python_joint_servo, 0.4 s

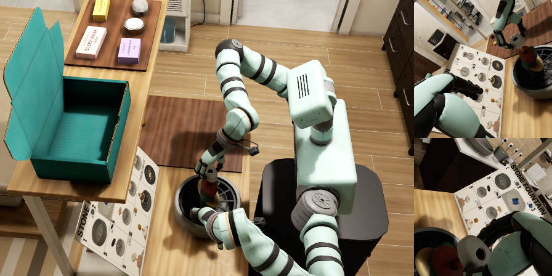R joints 126 34 -70 109 111 -94 105, 387 112 221, 0 0 -100, 85 52 0, 34, tips 12 15 104, 20 62 105, 6 61 105. L joints 115 114 -68 107 164 -102 11, 380 352 312, 0 0 -100, -65 76 0, 81, tips 13 10 103, 18 -89 104, 3 -90 105. Torso joints 190. Base. Camera 389 893 1345, 1 -63 -78, -100 -7 4
right.servo_j([2.202, 0.592, -1.222, 1.910, 1.945, -1.648, 1.839])
right.gripper.move(0.034)
right.move_thumb(0.012, 0.015, 0.104)
right.move_index(0.020, 0.062, 0.105)
right.move_middle(0.006, 0.061, 0.105)
left.servo_j([2.011, 1.992, -1.181, 1.876, 2.865, -1.773, 0.200])
left.gripper.move(0.081)
left.move_thumb(0.013, 0.010, 0.103)
left.move_index(0.018, -0.089, 0.104)
left.move_middle(0.003, -0.090, 0.105)
torso.move(0.190)
base.move(0.000, 0.000, 0.000)

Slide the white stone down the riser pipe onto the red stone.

right.servo_j([2.200, 0.595, -1.221, 1.911, 1.946, -1.648, 1.836])
right.gripper.move(0.019)
right.move_thumb(0.013, 0.026, 0.102)
right.move_index(0.019, 0.056, 0.104)
right.move_middle(0.006, 0.056, 0.103)
